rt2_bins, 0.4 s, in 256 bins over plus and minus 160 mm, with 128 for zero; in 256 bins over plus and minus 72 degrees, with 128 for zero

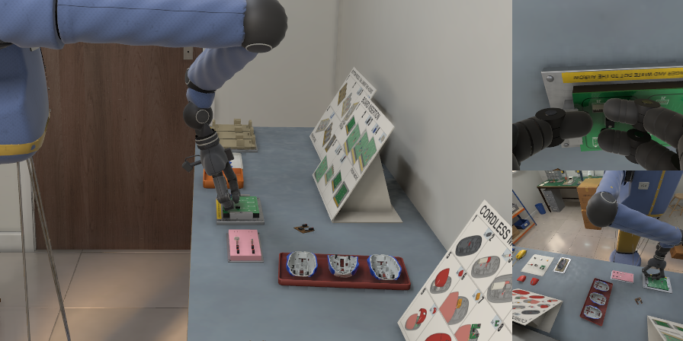R 638 69 818, 34 0 -94, 19 98 7, 7, tips 0 -16 159, 15 15 160, -15 11 159. Base. Camera 327 -2058 1554, 17 94 -29, 99 -17 2

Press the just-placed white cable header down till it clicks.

0 135 120 130 125 141 151 234 128 128 128 128 128 128 128 130 129 128 128 128
